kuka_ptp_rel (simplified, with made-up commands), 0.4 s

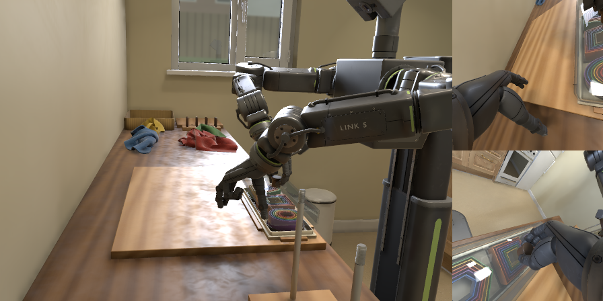R joints 92 11 -102 97 114 -48 -45, 376 124 104, 4 2 -100, -49 87 0, 14, tips 12 27 103, 20 53 105, 5 53 105, -8 36 47, -18 35 43. L joints 102 75 -114 106 102 -41 -21, 498 304 104, 0 0 -100, -71 71 0, 81, tips 13 11 103, 20 -89 104, 5 -89 105, -8 -33 56, -18 -33 50. Torso joints 729. Base. Camera 653 1009 388, -16 -96 -22, -99 15 4

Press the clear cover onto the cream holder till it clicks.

R: PTP_REL {A1 0.50, A2 0.20, A3 -2.43, A4 2.47, A5 -3.82, A6 3.20, A7 2.59}
R: GRIP(0.0)
L: PTP_REL {A1 0.02, A2 0.03, A3 0.06, A4 0.01, A5 0.04, A6 -0.09, A7 -0.01}
